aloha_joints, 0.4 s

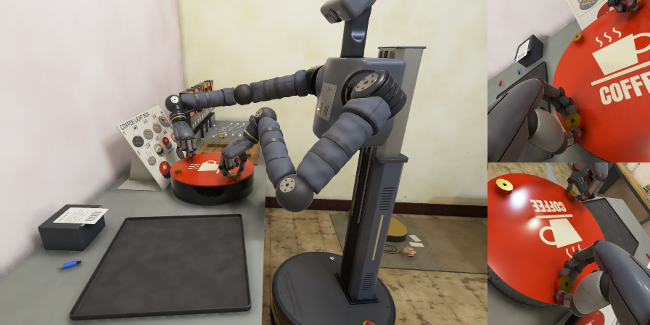R joints 75 26 -74 46 112 -91 -96, 608 -175 104, 0 1 -100, -42 91 1, 21, tips 15 27 124, 23 62 125, 6 64 125, -10 40 60, -21 40 54. L joints 44 19 -66 124 13 -112 75, 438 30 105, 2 0 -100, -99 -10 -2, 20, tips 15 -27 124, 23 -63 125, 6 -62 124, -10 -40 60, -21 -39 54. Torso joints 652. Base. Camera 481 927 504, -8 -92 -37, -100 9 0
[0.775, 0.335, -1.143, 2.167, 0.232, -1.956, 1.314, 0.21, 0.015, -0.027, 0.124, 0.023, -0.063, 0.125, 0.006, -0.062, 0.124, -0.010, -0.040, 0.060, -0.021, -0.039, 0.054, 1.311, 0.447, -1.299, 0.808, 1.951, -1.585, -1.677, 0.22, 0.015, 0.027, 0.124, 0.023, 0.062, 0.125, 0.006, 0.064, 0.125, -0.010, 0.040, 0.060, -0.021, 0.040, 0.054, 0.652, 0.000, 0.000, 0.000]

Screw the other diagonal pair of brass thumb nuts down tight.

[0.820, 0.540, -1.123, 2.202, 0.519, -1.511, 0.872, 0.05, 0.017, -0.043, 0.120, 0.022, -0.057, 0.123, 0.006, -0.057, 0.122, -0.010, -0.041, 0.057, -0.021, -0.040, 0.052, 1.250, 0.666, -1.304, 1.197, 1.876, -1.172, -1.060, 0.06, 0.017, 0.044, 0.119, 0.022, 0.057, 0.123, 0.006, 0.058, 0.122, -0.010, 0.041, 0.057, -0.021, 0.041, 0.052, 0.653, 0.000, 0.000, 0.000]
